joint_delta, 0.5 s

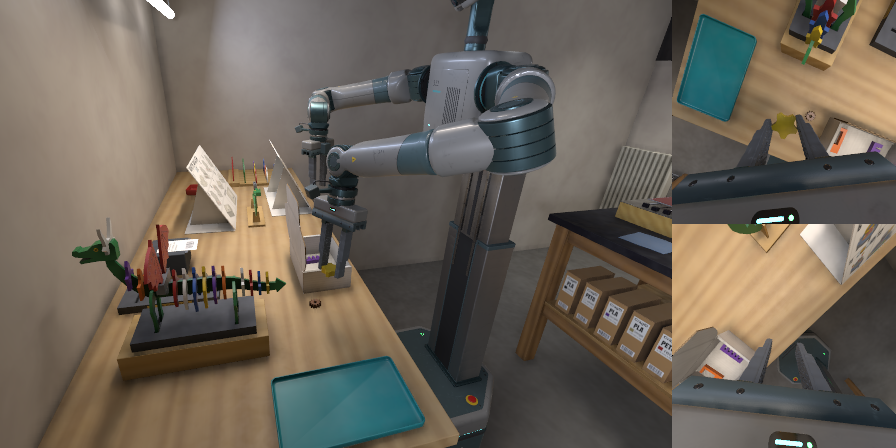R joints 73 49 -87 126 -105 89 -48, 478 -220 1092, 0 0 -100, -82 -57 0, 44. L joints 81 51 -102 111 69 -75 95, 574 299 1045, 12 7 -99, 50 -87 0, 44. Torso joints 938. Base. Camera 786 983 1478, -28 -87 -40, -96 29 4

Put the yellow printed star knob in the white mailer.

R501500500500501500500500 L512387486574485482452490 T499 B500500500
